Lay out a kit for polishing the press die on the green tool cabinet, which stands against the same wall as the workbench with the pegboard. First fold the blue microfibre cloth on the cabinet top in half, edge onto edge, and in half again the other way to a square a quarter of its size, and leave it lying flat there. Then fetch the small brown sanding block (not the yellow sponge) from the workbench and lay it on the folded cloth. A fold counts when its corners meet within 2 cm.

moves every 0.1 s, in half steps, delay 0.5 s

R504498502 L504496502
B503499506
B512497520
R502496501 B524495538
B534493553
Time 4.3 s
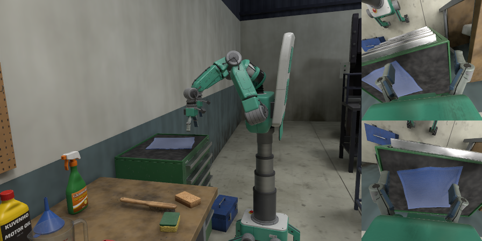C510 R527589765500600500460500408116e598507805 L512589673500600500460500408116e580489698

B539492562
B540492563
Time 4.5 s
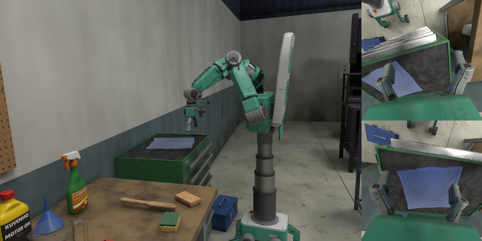C510 R527589765500600500460500408116e598507805 L512589673500600500460500408116e580489698

B535493557
B527495543
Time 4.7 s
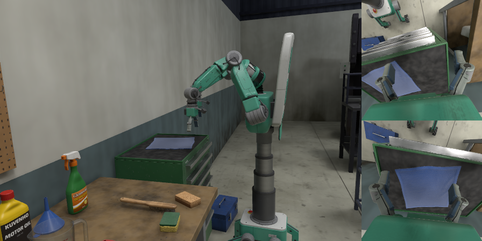C510 R524588763500600500463500407116e595507805 L513589670500600500464500407116e580489698

B514498524
L507496499
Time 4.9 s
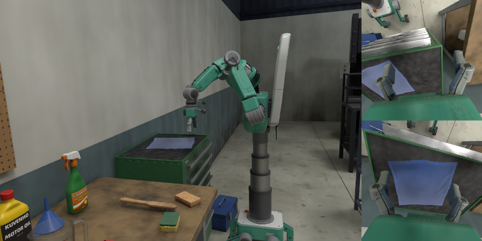C510 R515589758500600500471500404116e584507805 L511589665500600500471500404116e577489697

hold
hold
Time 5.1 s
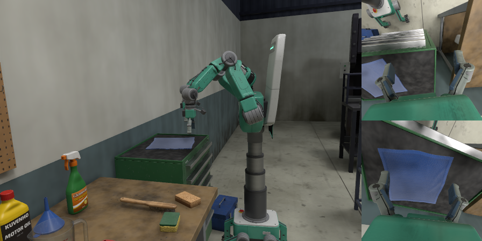C510 R505589752500600500480500402116e570508805 L510589659500600500480500402116e573489697

hold
hold
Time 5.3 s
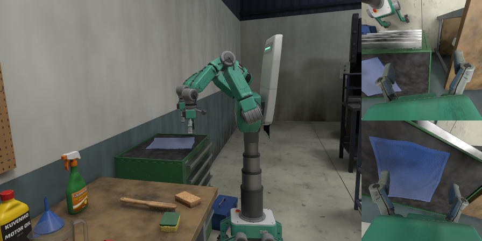C510 R500589747500600500485500401116e560507803 L510589654500600500486500401116e570489695

hold
hold
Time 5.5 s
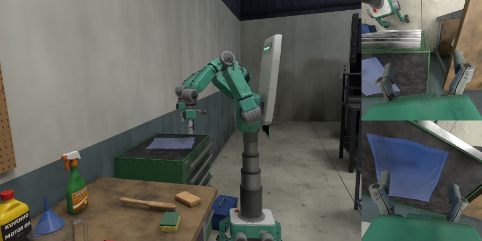C510 R500589746500600500486500401116e558507802 L510589653500600500486500401116e570489695

hold
hold
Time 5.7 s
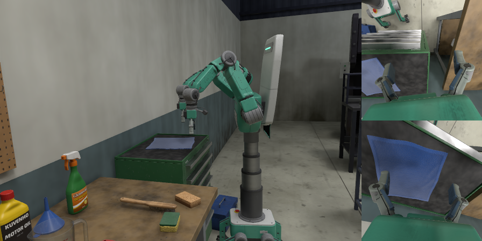C510 R501588745500600500486500401116e559507802 L511589653500600500486500401116e570489695

hold
R493498525498486505491 L483496528503514503491
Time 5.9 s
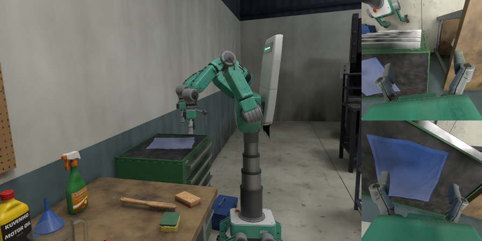C510 R500589746500600500486500401116e559507803 L511589653500600500486500401116e570489695

R483498552496470509477 L462498555507530508477
R472498577492456512500 L441498581510542511500
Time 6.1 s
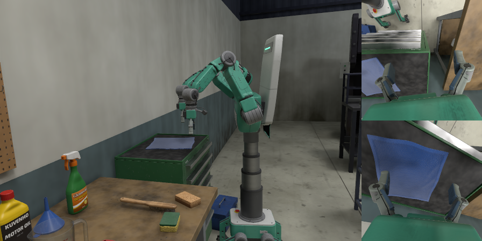C510 R501589746500600500486500401116e559507803 L511589653500600500486500401116e570489695

R465502587492450514465 L432500592511550514464
R462504590491446516500 L425502598511554514500e469508477
R459506587492446518487 L424504600513554515487e458514477
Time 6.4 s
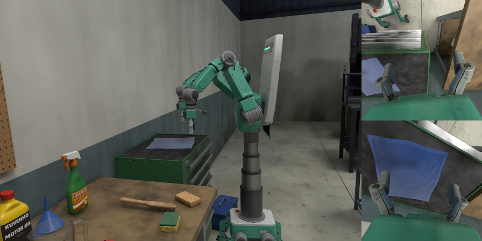C510 R501589746500600500486500401116e559507803 L511589653500600500486500401116e570489695

R456508583492446518500 L422508599513552515500
R454512578493448516487 L423512597513550515487
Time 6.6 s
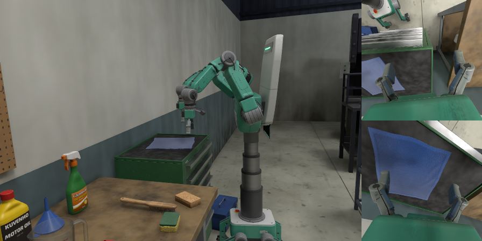C510 R499589750497600499496499400114e559507808 L507589658498600503476502403115e570489694

R451516574493450515500e480560583 L422516594514550513500
R447518573493452515488 L422518594514548513489
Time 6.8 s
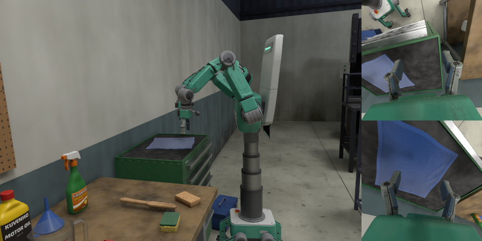C510 R495589759493600495514496401079e558507817 L500590667495600507460504409079e569489692

R444524571493454515500 L420522594512544512500
R442526566494458513492 L421526592509542513491e422564502
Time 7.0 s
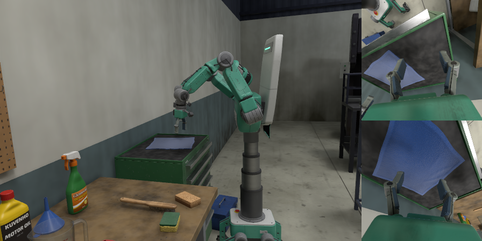C510 R490590768488599489533494406067e558509827 L492590677492599512443506418067e565490690

R441532559495462511500 L420532589510538511500e421574510
R436536554495466511495 L421538587508532510495
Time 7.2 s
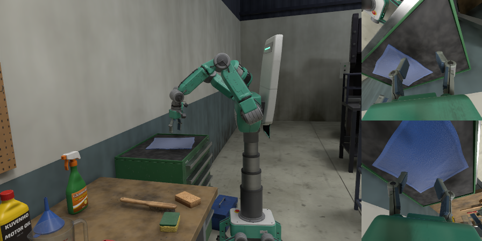C510 R485591776485598484550494414055e557513837 L484592687490598518429506430055e560492688

R434542549496472509500 L422542581507526508500
R432544544497480507500 L425546574506520507500
